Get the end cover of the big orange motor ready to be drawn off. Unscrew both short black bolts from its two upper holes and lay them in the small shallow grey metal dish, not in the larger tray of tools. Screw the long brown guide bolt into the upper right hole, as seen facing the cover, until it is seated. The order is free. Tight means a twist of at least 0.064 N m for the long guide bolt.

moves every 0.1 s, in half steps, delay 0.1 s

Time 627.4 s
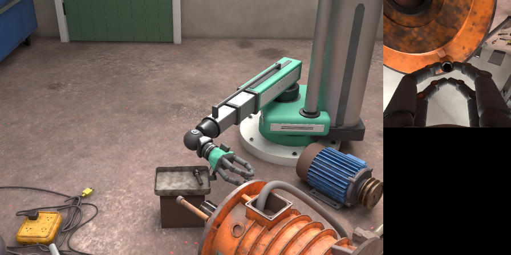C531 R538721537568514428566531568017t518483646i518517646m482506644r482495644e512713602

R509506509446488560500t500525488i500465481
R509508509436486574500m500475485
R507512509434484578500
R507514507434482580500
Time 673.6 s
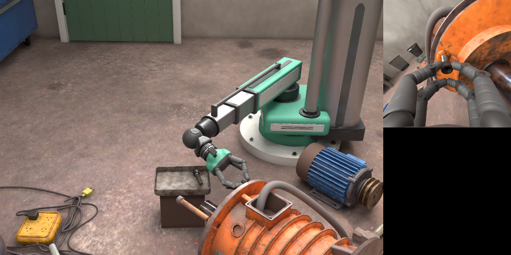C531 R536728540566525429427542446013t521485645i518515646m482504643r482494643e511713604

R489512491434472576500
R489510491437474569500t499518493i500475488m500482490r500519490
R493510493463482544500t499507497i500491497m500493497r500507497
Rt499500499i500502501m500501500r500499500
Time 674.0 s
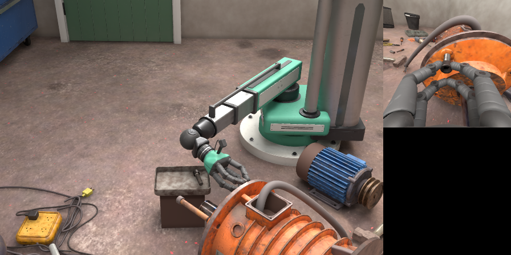C531 R534728539566525429434474429012t521485646i518513644m482504643r482494643e509713602

Rt499498499i500504501m500502500r500498500
Rt499498499i500505501m500503500r500497500
R504504496500500502500t500498499i500503500m500504500r500497500
Rt499496501i500504501m500511502r500490502
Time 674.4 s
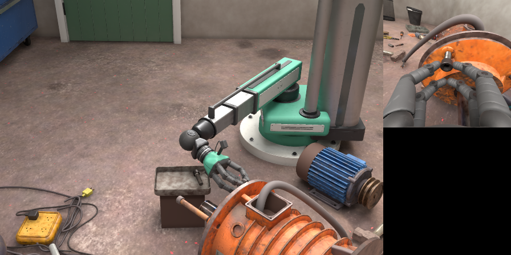C531 R534730538566527430436470429022t521481645i518518646m482507643r482491643e508713601

R500500500t498495501i500504501m500512503r500489503
R500500502506502495500t498498501m500511503r500490503
R505500506529512469500t499500500i500501500
R509500509556522441500r500497500
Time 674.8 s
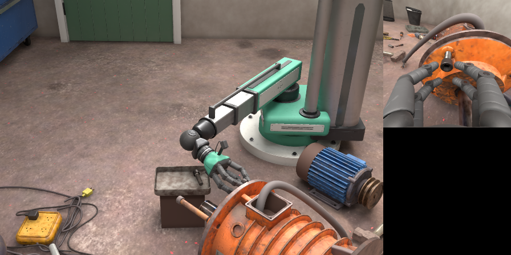C531 R534730539566527430434476429029t519477646i518522647m482519646r482481646e509713601

R511500511567528430500m500502500r500498500
R511498511566528428500
R513494509566528426500
R513492507566528424500
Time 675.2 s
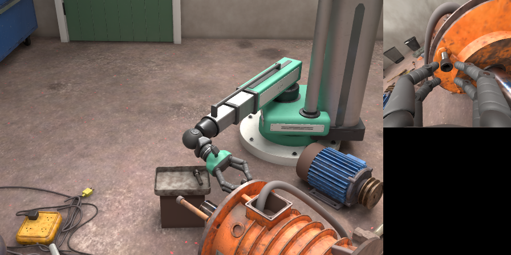C531 R536729541566527430427546449028t519478646i518522646m482522646r482479646e511713604

R511490505564526424500
R508488503564524424500
R506488501564524422500
R504486500564522422500
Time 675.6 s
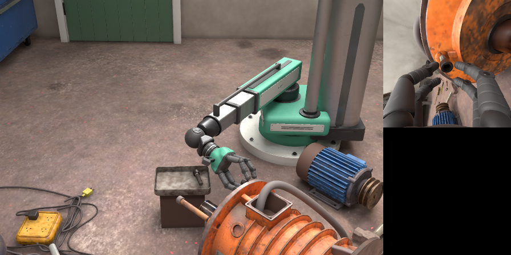C531 R539727542566523429465593497028t519478646i518522646m482522646r482478646e513713605

R502486498564520422500
R498486496564520420500
R495486494566518422500
R495488492566516422500
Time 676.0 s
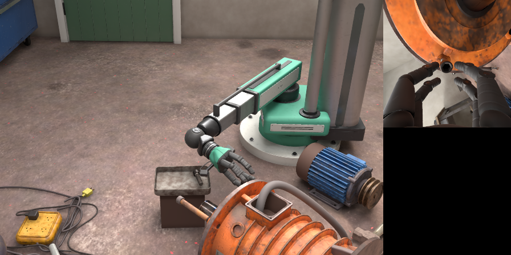C531 R539724541567517428525587543028t519478646i518522646m482522646r482478646e513713605

R493490491566516422500
R491492491562514429500t499503500i500496500m500496500r500504500
R493496495539508455500t499504500i500495500
R498498498m500495500r500505500
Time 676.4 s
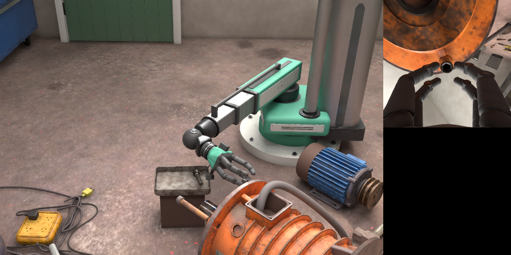C531 R537721539568513428565534568026t519479646i518521646m482520646r482480646e511713604

Rt500504500i500495500m500495500r500505500
R500500500t500504500i500495500m500495500r500505500
Rt500499500i500501500m500495500r500505500
Ri500501500m500495500r500505500
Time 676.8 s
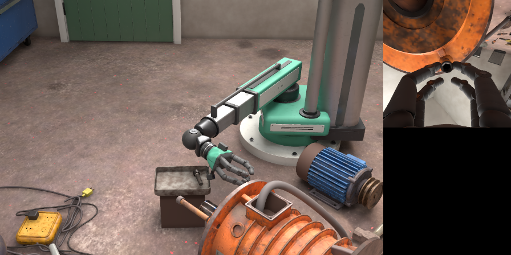C531 R537721539568513428566531568020t518482647i518517647m482515646r482485646e510713603

Rt500505498i500493497m500495498r500505498
Rt500515495i500478492m500483492r500517492
Rt500523490i500467483m500473484r500527484
R500500500496498504500t500525488i500465480m500473483r500527483
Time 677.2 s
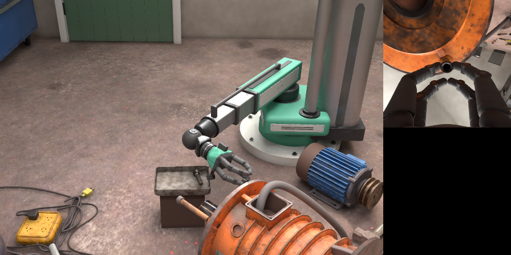C531 R537721539568513428566531568017t518483646i518516646m482506643r482494643e511713603

R504504504473494531500i500465481
R509506509447490562500m500476485r500524485
R509508509436486576500
R507512509434482578500
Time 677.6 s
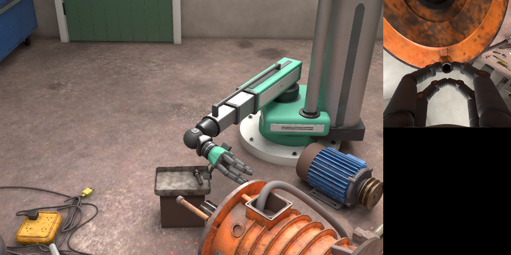C531 R538722540567515427548566558015t519484646i518515646m482505643r482495643e512713604

R507514507434480578500
R505516508436480578500i500464479
R503516506436480580500
R500518502436478580500
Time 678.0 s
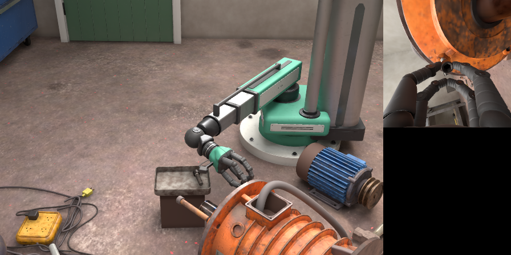C531 R539725542567519428491598518016t519484645i518516647m482505643r482495643e513713606

R496518500436476580500
R494518499436474580500
R492516497436474578500
R491514495436474578500
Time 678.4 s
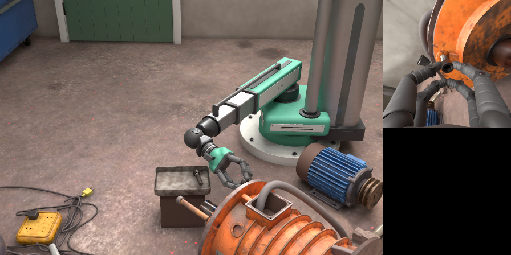C531 R537728542566524429439572467015t519485645i518516647m482505643r482495643e512713605

R489512491436472578500
R489510489434472576500
R489506487434472574500
R489502487437474567500t499517493i501472486m500481490r500519490
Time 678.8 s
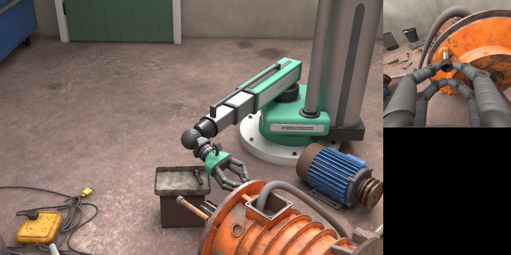C531 R535729540566527430426505433015t519484645i518515646m482505643r482495643e510713603

R493502493460484543500t500506498i500490497m500493497r500507497
R500502496486494518500t500500499i500501501m500501500r500499500
R502502498498498504500t500499499i500503501m500502500r500498500
Rt500498499i500504500m500503499r500497499
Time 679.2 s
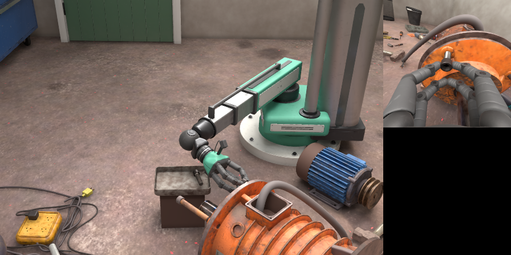C531 R533729539566526430436470429019t520482646i518517647m482507644r482494644e508713602

Rt500497500i500504500m500504500r500496500
Rt499495501i500505500m500510502r500489502
Rm500511503r500488503
Rt499499501i500502500m500510503r500490503
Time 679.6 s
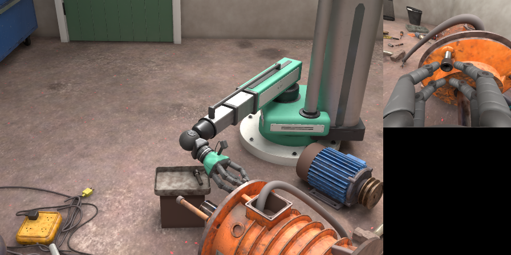C531 R534730538566527430436470429028t519478646i518522647m482513644r482487644e508713601

Rm500507502r500494502
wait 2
Rr500499500
Rr500499500
hold
R500500500r500499500
hold
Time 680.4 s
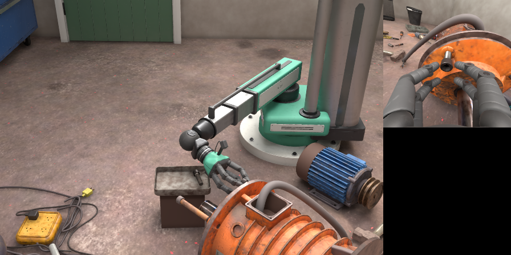C531 R534730538566527430436470429029t518478647i518523647m482522647r482478647e508713601

hold
R505500506529512471500
R509502511558524441500
R513500511569528430500
R513496511568528428500
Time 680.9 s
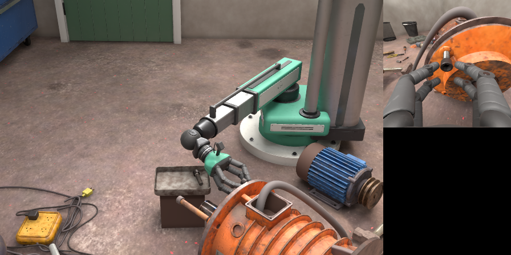C531 R535730540566527430425510434029t518478647i518523647m482522647r482478647e509713603

R511494509566528426500
R511492507566528424500
R511490505564526424500
R508486503564524424500
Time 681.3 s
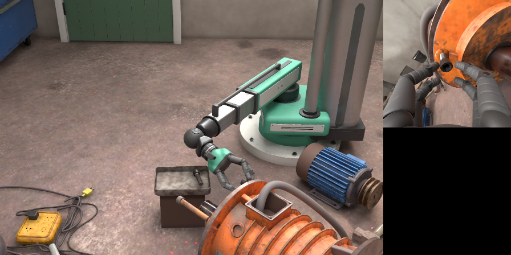C531 R538728542566525429441576472029t518478647i518523647m482522647r482478647e512713605

R506486501564522422500
R504486500566522422500
R502486498566522422500
R500486496564520422500
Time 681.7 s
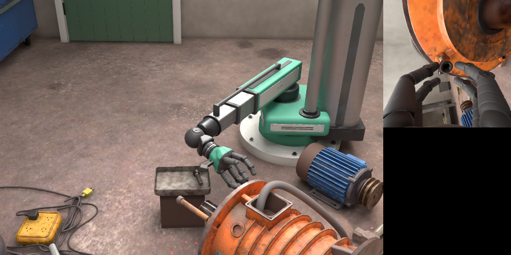C531 R539725542567520428495597522029t518478647i518523647m482522647r482478647e513713606

R497486494564518422500
R493488493566516422500
R491490491568514422500
R491492491562514429500t500505500i500495500m500496500r500504500
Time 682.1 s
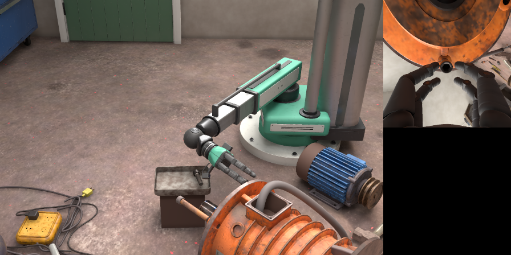C531 R538722540568515428550562560029t518478647i518523647m482522647r482478647e512713605

R493496493540508457500i500494500m500495500r500505500
R498498498t500505500m500495500r500505500
R500498500502500498500t500501500i500494500m500495500r500505500
Ri500499500m500495500r500505500
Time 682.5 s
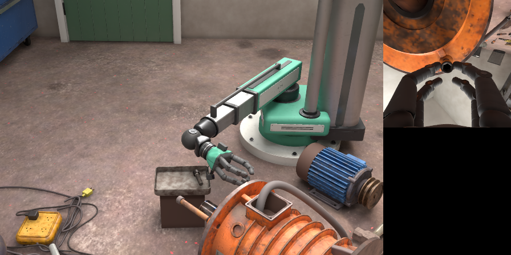C531 R537721539568513428566531568021t518482647i518518647m482517647r482482647e510713603

Rt500500499i500500499m500495500r500505500
Rm500495500r500505500
Rt500506498i500490497m500494498r500506498
Rt500516494i500477491m500482491r500518491
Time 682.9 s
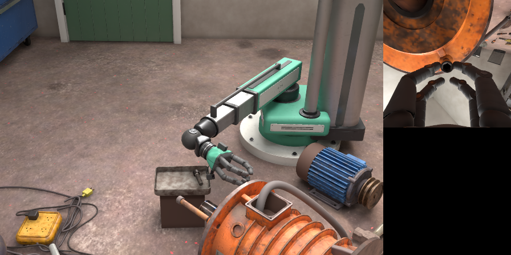C531 R537721539568513428566530568022t518481647i518519647m482512647r482488647e510713603

R500500500t500524489i500466483m500472483r500528483
R500502500495500507500t500525488i500464480m500473483r500527483
R504504504472494533500i500464480
R509506509446488560500m500476485r500524485
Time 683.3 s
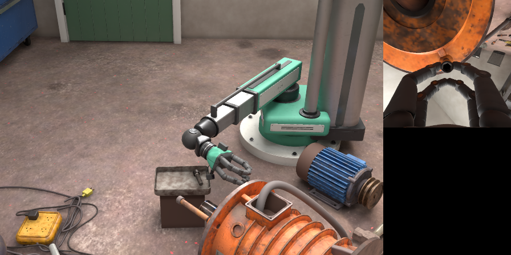C531 R537721539568514428564537567016t519484646i518516646m482505643r482495643e510713604

R509510509436486576500
R507514509434484580500
R505516508434482580500
R503516506436480580500
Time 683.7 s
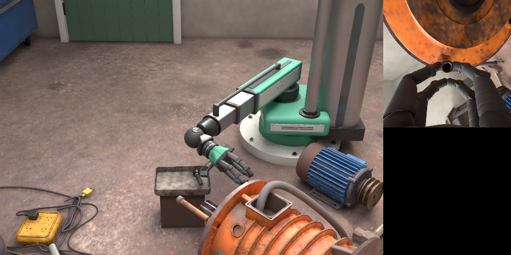C531 R539723541567517428522589541016t519484646i518516647m482505643r482495643e512713606

R500518504436478580500
R498518502436476580500i500462478
R494518499436476580500
R492518497436476580500
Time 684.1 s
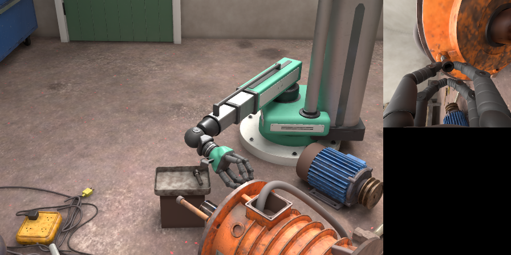C531 R538726542567522429462592492016t519485645i518517648m482505643r482495643e513713606

R489516495436476580500t499522490
R489514491436474578500
R487510489436472576500
R487508489434472576500
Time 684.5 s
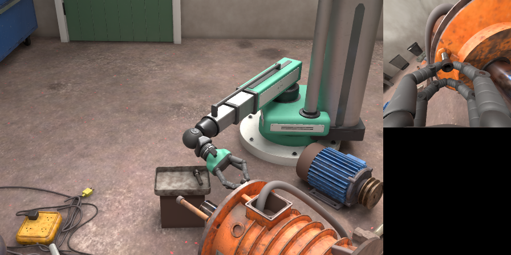C531 R536729541566526430427542446016t519485645i518516647m482505643r482495643e511713605

R489504487432472574500
R489502489437474567500t499518492i501471485m500481489r500519489
R495502492460484543500t500507498i500490497m500493497r500507497
R500502498t500500499i500502501m500501500r500499500
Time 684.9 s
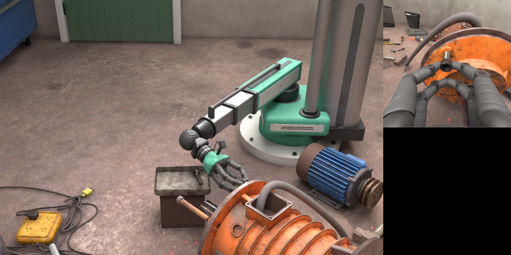C531 R533729539566527430435474429016t519483647i518515646m482505643r482495643e508713602

Rt500499499i500503501m500502500r500498500
Rt499498499i500504500m500503500r500497500
Rt500497500i500504500m500504500r500496500
Rt499495501i500505500m500511502r500490502
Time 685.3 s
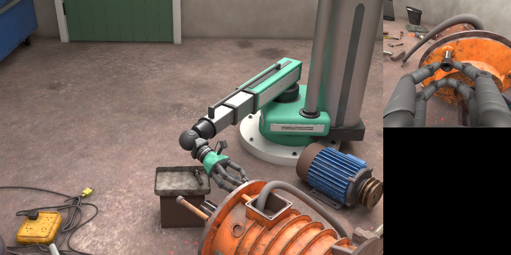C531 R533730539566527430436471429023t519481646i518519647m482508643r482492643e508713602

Rm500512502r500489502
Rt499499500i500502499m500510502r500490502
Rm500506502r500494502
R500500500504502496500m500504501r500496501
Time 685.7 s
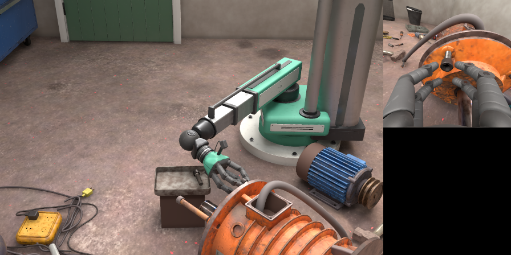C531 R533730539566527430436471429030t518477647i518523647m482519645r482481645e508713602

R504500504529512471500
R509500509556522443500
R511500513565526430500i500499500
R513496511566528428500
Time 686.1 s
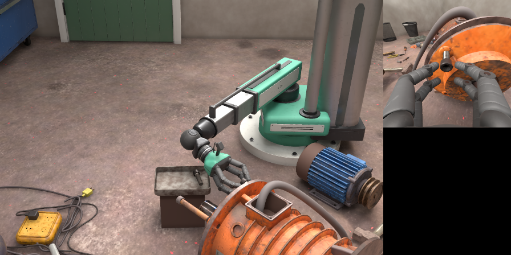C531 R535730540566527430426511434029t518477646i518523646m482522646r482478646e509713603

R513494509566528426500
R511492507566528426500
R511490505566526424500
R508488503566524424500
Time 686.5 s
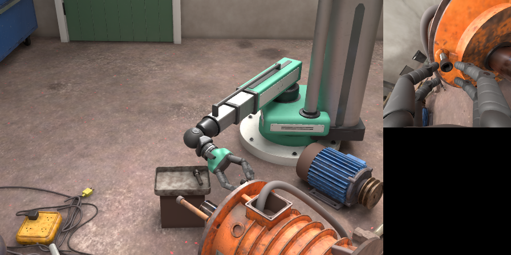C531 R537728542566525429441575471028t518477646i518522646m482522646r482478646e512713605

R506486501564524422500
R504484500564522422500
R502484498564520422500
R498486496566520422500
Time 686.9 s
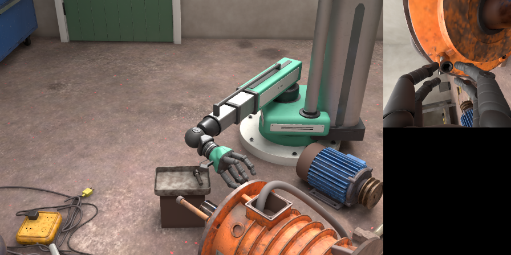C531 R539725542567519428495598521028t518477646i518522646m482522646r482478646e513713606

R495486494566518422500
R495488492566516422500
R493490491568516424500
R491492491562514429500t500504500i500497500m500497500r500503500
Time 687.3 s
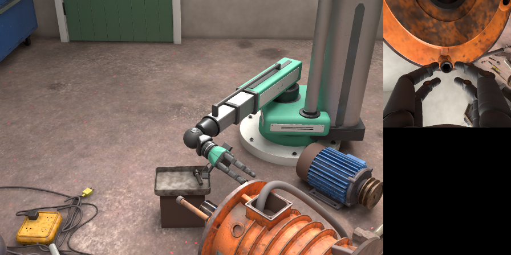C531 R538722541568515428550562560028t518477646i518522646m482522646r482478646e512713605

R493496493539508455500i500496500m500496500r500504500
Rt500504500m500496500r500504500
R500498500t500504500i500496500m500496500r500504500
R500498500500500500500t500504500i500501500m500496500r500504500
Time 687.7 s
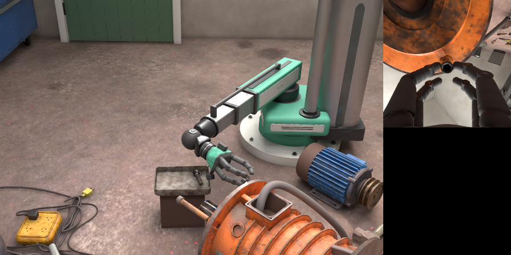C531 R537721539568513428566530568022t518481646i518519646m482518646r482482646e510713603

Rt500499500m500496500r500504500
Rm500496500r500504500
Rm500496500r500504500
Rm500496500r500504500
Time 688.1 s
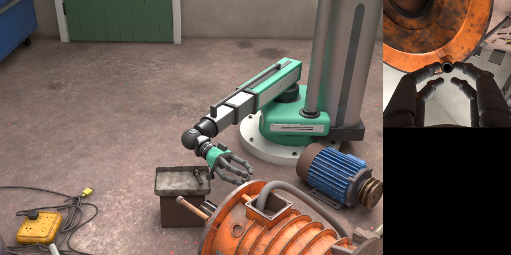C531 R537721539568513428566530568023t518481647i518520646m482514646r482486646e510713603

Rt500505498i500493498m500494498r500506498
Rt500515494i500479492m500482491r500518491
Rt500504500i500499500m500499500r500501500
Rt500506498i500490497m500493498r500507498
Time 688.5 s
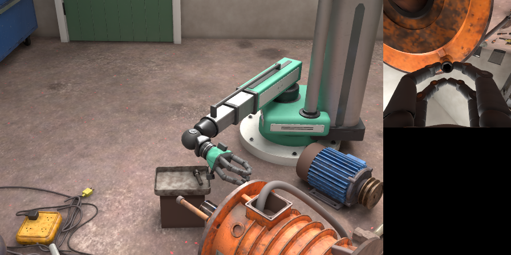C531 R537721539568513428566530568018t518483645i518517646m482506643r482494643e510713603

Rt500515494i500478490m500482491r500518491
R502500502495500507500t500523489i500466482m500471482r500529482
R505504506472494533500t500522489
R507508509447488562500t500523488i500467482m500472482r500528482
R509510509436484576500i500467483
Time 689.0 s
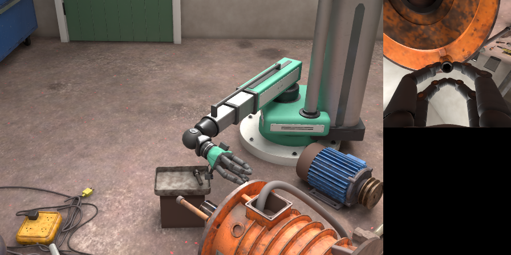C531 R537722540568514428558551564017t519484646i518517646m482505644r482495644e511713604

R507512509434484578500t500523489
R505514508434482580500i500467482
R503516506436480580500
R500518504436478580500
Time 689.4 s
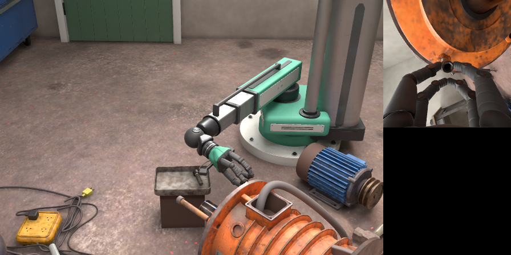C531 R539724542567518428506595529017t519485645i518517646m482505644r482495644e512713606

R496518502437478582500
R494518501436478580500t499522490i500465480
R492518497438476579500
R489516495436474580500
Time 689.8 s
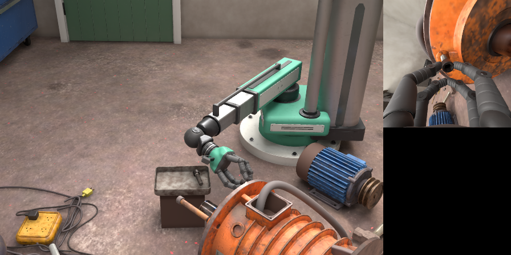C531 R538727542566523429449584479017t519485645i518518647m482505644r482495644e512713606

R487514493436474578500
R487510491436474576500
R487508489434474574500
R487504487434472574500i501466481
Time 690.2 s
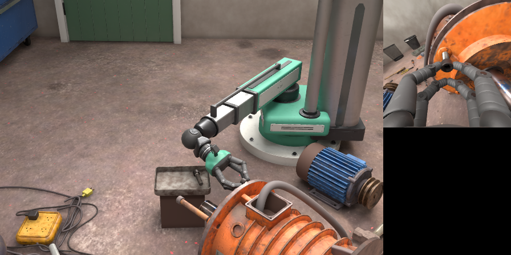C531 R535729541566526430425524438016t519484645i518517646m482505644r482495644e510713604

R489502489437474567500t499517493i501474488m500478488r500522488
R493500493460484543500t500507498i500491498m500492497r500508497
R498502498486494516500t500500499i500502501m500501500r500499500
R500502500t500499499i500503501m500502500r500498500
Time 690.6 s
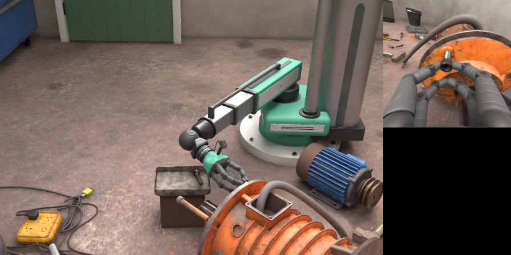C531 R533729539566526430436471429018t520482647i518516645m482506645r482494645e508713602

Rt499498499i500504500m500503499r500497499
Rt500497500i500504500m500503500r500497500
Rt499495500i500505500m500512501r500488501
Rt499495501i500503501m500512502r500488502
Rt499499501i500501501m500511502r500489502
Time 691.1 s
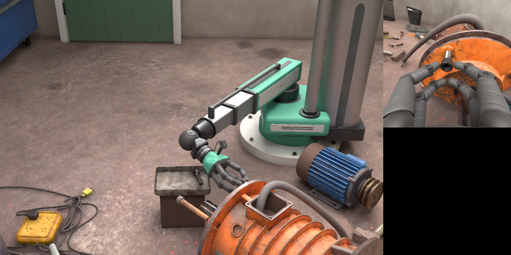C531 R533730539566527430436471429027t519479646i518521646m482510645r482490645e508713602

hold
Rt500502500i500499500
Rm500502500r500498500
hold
hold
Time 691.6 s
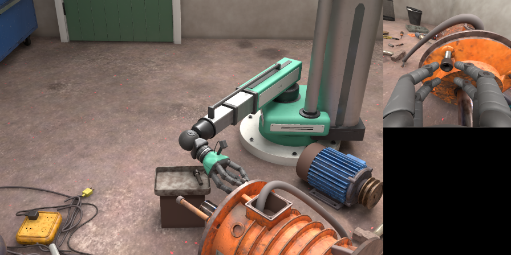C531 R533730539566527430436471429028t518478647i518522647m482522646r482478646e508713602

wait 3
R505500506529512471500
R511502509558524441500
R513500511567528430500
R511496511566528428500
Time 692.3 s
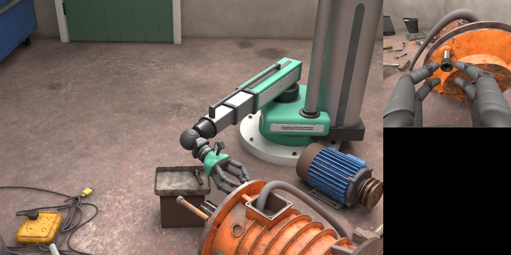C531 R534730540566527430427501432028t518478647i518522647m482522646r482478646e509713603

R511494509566526426500
R511492507566526426500
R511490505566526424500
R508486503566526422500
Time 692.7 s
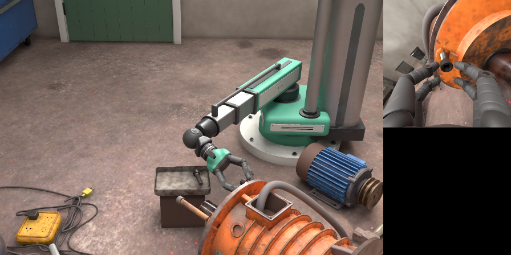C531 R537729542566525430437569465028t518478647i518522647m482522646r482478646e511713605

R506486501564524422500
R504486500564522424500
R502484498566520422500
R500484496566518422500
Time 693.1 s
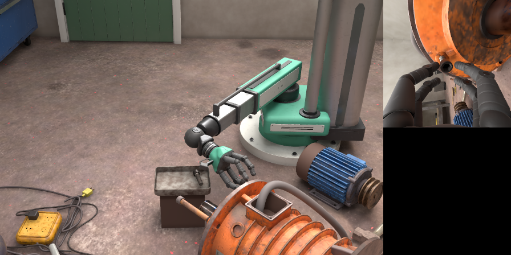C531 R539726542567520428487598515028t518478647i518522647m482522646r482478646e513713606

R495486494564518422500
R493488493566518422500
R493492491566516422500
R491494489562514429500t500504500i500495500m500496500r500504500
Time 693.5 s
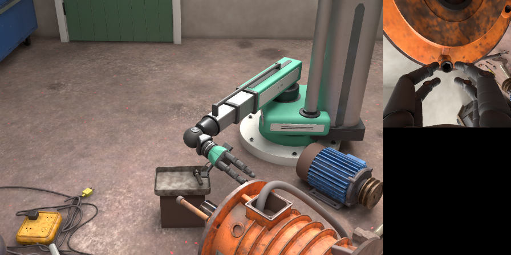C531 R538722541568516428545569557028t518478647i518522647m482522646r482478646e511713605

R493496493539508455500t500505500i500494500
Rt500505500m500496500r500504500
Rt500505500i500499499m500496500r500504500
Rt500500499i500500499m500496500r500504500
